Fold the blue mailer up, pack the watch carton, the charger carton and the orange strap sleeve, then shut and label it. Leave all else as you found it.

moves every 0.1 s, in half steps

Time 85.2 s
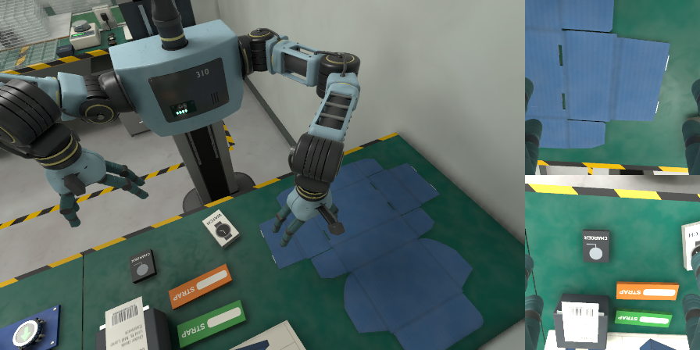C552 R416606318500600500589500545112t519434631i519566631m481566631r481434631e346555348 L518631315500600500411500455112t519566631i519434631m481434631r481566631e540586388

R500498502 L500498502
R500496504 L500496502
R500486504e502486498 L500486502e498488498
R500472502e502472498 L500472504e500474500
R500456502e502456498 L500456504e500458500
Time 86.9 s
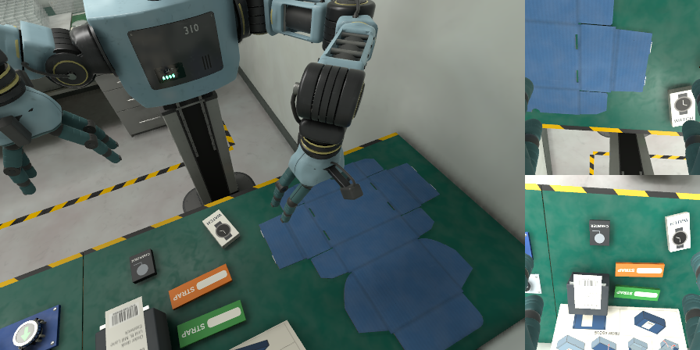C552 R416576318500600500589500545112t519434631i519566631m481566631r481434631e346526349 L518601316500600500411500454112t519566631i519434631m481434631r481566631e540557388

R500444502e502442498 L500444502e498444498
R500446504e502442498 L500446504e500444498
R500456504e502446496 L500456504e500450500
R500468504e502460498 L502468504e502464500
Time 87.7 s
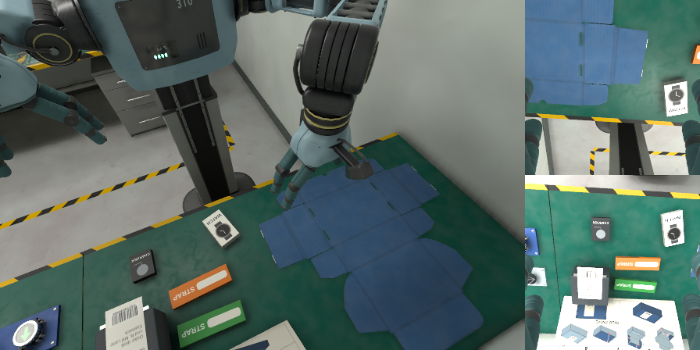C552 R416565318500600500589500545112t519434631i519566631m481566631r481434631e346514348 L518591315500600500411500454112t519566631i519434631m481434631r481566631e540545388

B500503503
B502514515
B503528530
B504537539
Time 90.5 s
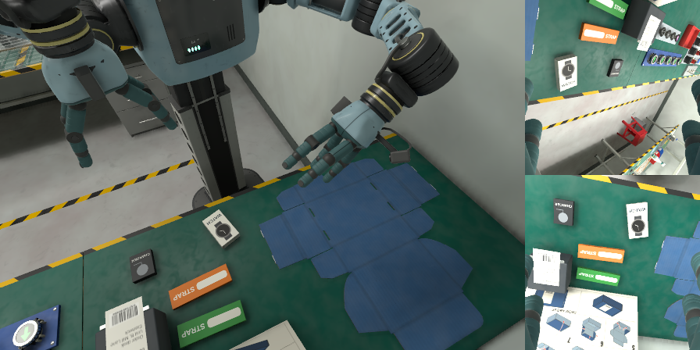C552 R444565322500600500583500556112t519434631i519566631m481566631r481434631e371514345 L516585316428560464464424446112t519566631i519434631m481434631r481566631e562560411

L550364408464406662500e516608562
L650378414478386668500e512610574
L744426433496372668500e506608582
L818490463514364668500e496604584
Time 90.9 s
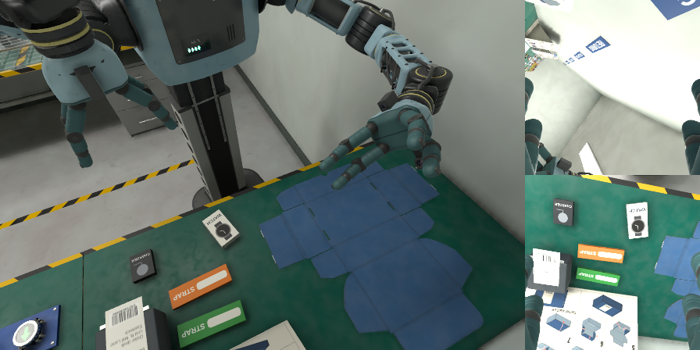C552 R444565322500600500583500556112t519434631i519566631m481566631r481434631e371515345 L539565301445489417566433465112t519566631i519434631m481434631r481566631e565576422

L860548499526362668500e486594574
L870582533530368668500
L850606567529376670500
L802636595527388672500e456562494
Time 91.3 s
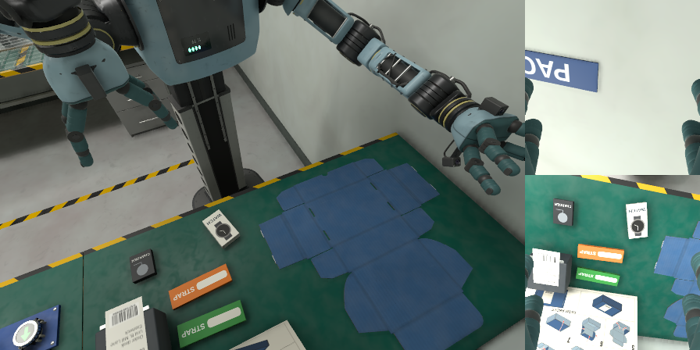C552 R444565322500600500583500556112t519434631i519566631m481566631r481434631e371514345 L599575305528491404595519526112t519566631i519434631m481434631r481566631e563588431

L736672615523402672500e452556482
L658702626522418666500e450550478
L584712622520434656500e454544478
L524700610516448640500e458536480
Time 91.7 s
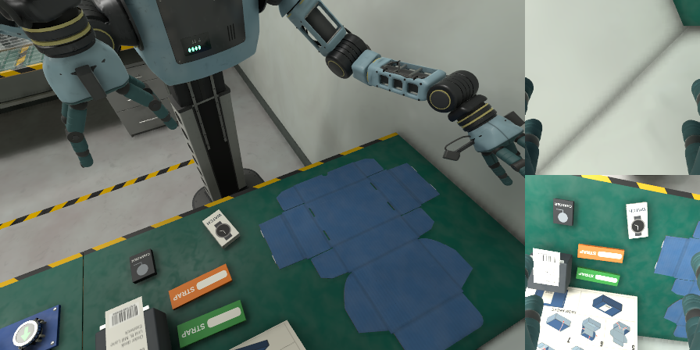C552 R444565322500600500583500556112t519434631i519566631m481566631r481434631e371514345 L626607325552542426528574561112t519566631i519434631m481434631r481566631e556596430

L484672592514462622500e466528484
L462638572510472600500e472520488
L458600552508482576500e480514490
L466562534506490550500e488506492
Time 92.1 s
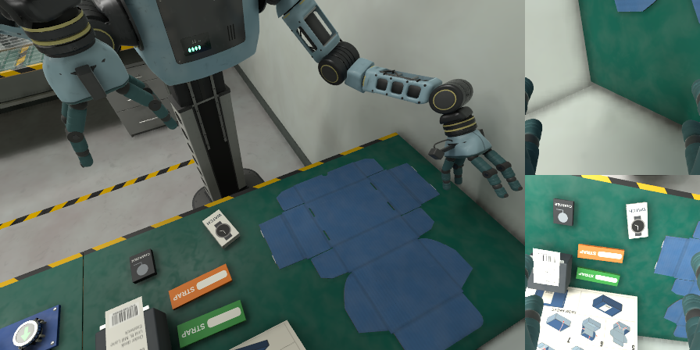C552 R444565322500600500583500556112t519434631i519566631m481566631r481434631e371514345 L621630336532569435478572565112t519566631i519434631m481434631r481566631e551600428

hold
hold
L496504504
L498500502
hold
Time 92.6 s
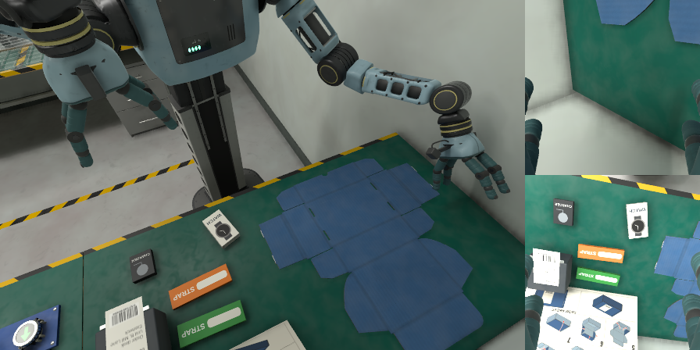C552 R444565322500600500583500556112t519434631i519566631m481566631r481434631e371514345 L619633338528572436472569566112t519566631i519434631m481434631r481566631e551601428

hold
hold
hold
L498496504
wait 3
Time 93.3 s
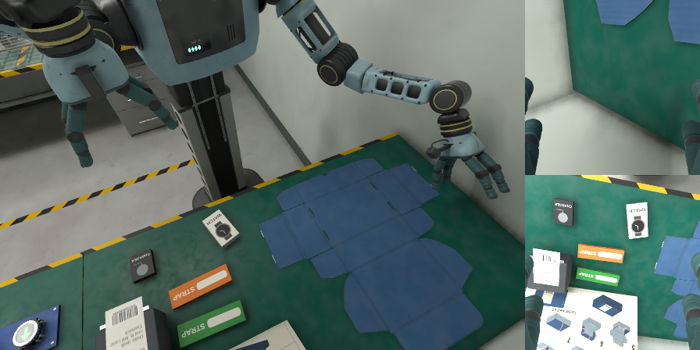C552 R444565322500600500583500556112t519434631i519566631m481566631r481434631e371514345 L619632338528572436472569566112t519566631i519434631m481434631r481566631e551601428

hold
R498500500500502500500
R496500492498508496500
R490498474498520490500
R482500454498536482500
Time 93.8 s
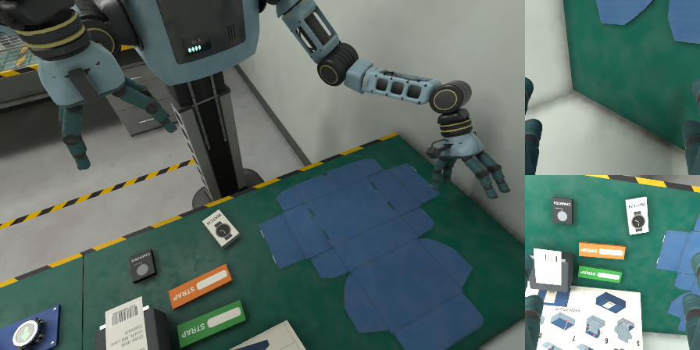C552 R444565320503600500586498550112t519434631i519566631m481566631r481434631e370515345 L619632338528572436472569566112t519566631i519434631m481434631r481566631e551601428

R470504430498554474500
R460512408498572468500
R450526392502588462500 L498498502500498500500
R446544380508602458500
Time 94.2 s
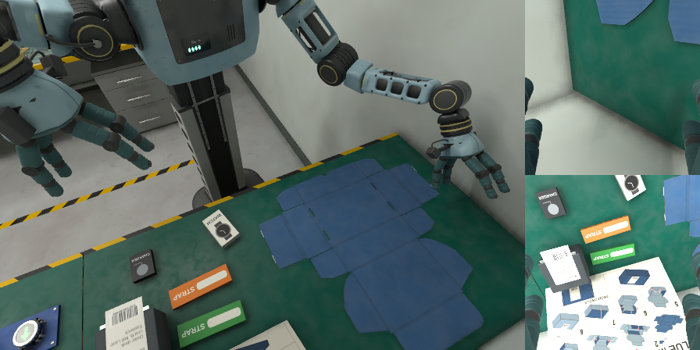C552 R438567305521598496597480512112t519434631i519566631m481566631r481434631e362526345 L619632338528572436471569566112t519566631i519434631m481434631r481566631e551601428

R446570376516610454500
R456602378526616452500
R478634388536616454500e496674484
R512662404544614456500e524678480
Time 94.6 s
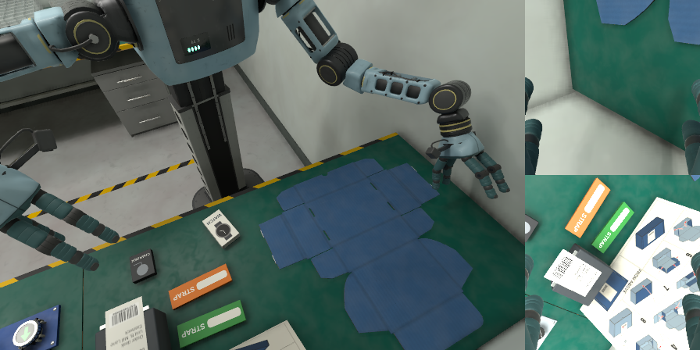C552 R431584285542590491576460449112t519434631i519566631m481566631r481434631e356551343 L618632338528572437471569566112t519566631i519434631m481434631r481566631e550601428

R558682428550606462500e554678476
R610694454554596468500e588676472 L500500502
R656694482552582478500e618662470
R694684509544564492500e646640468
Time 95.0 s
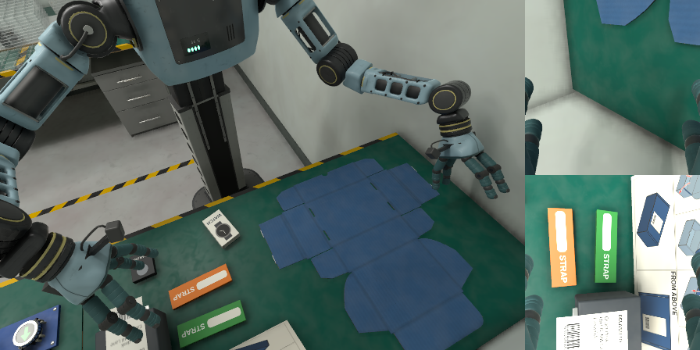C552 R448615276552585493532473409112t519434631i519566631m481566631r481434631e368579338 L618632338528572437471569566112t519566631i519434631m481434631r481566631e550601428

R718668535528546508500e668612470
R728642555508526524500
R724608563486512534500
R710568563468500540500
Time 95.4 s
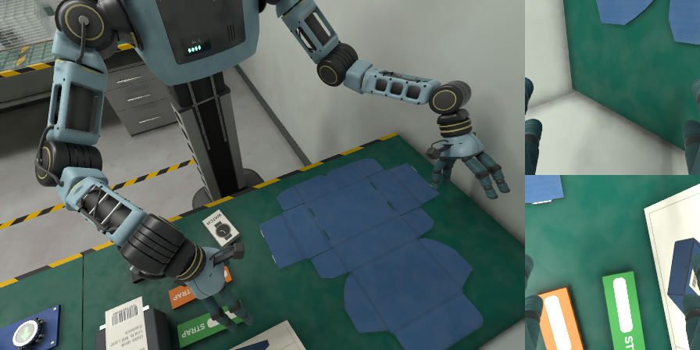C552 R483639284540591492520482404112t519434631i519566631m481566631r481434631e396595334 L619633338528572437471569566112t519566631i519434631m481434631r481566631e550601428

R690530557452494538500
R668496550444490534500e656484498
R642472540442490526500e632474502
R614460530446492518500e608470504
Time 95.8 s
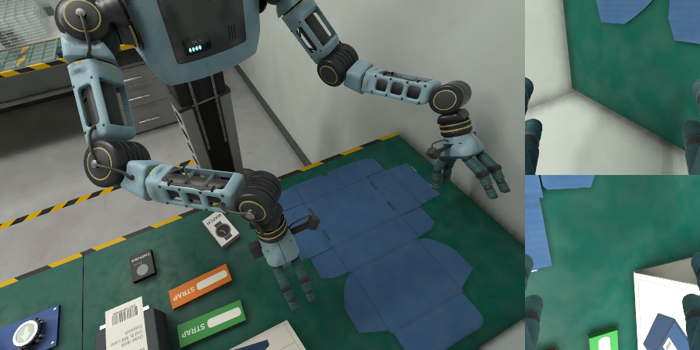C552 R510639291523592467530461413112t519434631i519566631m481566631r481434631e422594333 L619633338528572437471569566112t519566631i519434631m481434631r481566631e550601428

R586458522454492512500
R556466514466494506500
R530478510
hold
